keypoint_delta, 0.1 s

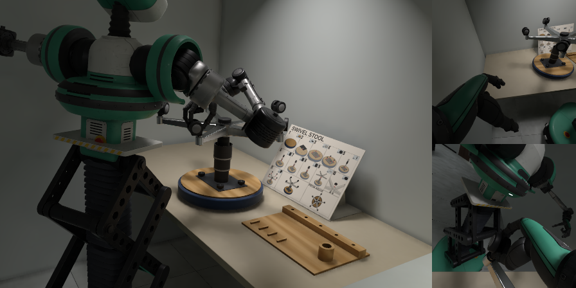R -44 395 1538, -27 95 -16, -93 -30 -19, 35, tips 15 23 124, 23 65 124, 7 79 125, -10 43 56, -22 41 51. L -582 386 1946, 33 88 -35, -72 -1 -70, 93, tips 15 7 124, 24 -101 125, 6 -101 125, -10 -40 66, -21 -39 59. Base. Camera 761, 2 29 96, 100 -5 0

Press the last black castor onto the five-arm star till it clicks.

R499508497488496502516506507t502543481i500492498m498466484r500500500l500500500 L501501501496499497502499503t500500500i500500499m500499499r500500500l500500500 B500500500
